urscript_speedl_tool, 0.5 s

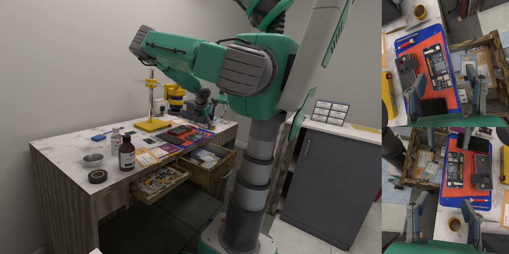R 185 288 1148, -34 85 -40, -77 0 64, 69. L 98 319 1015, 17 89 42, 79 14 -60, 80. Base. Camera 419, 3 32 95, 100 -10 0

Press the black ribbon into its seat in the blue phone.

halt
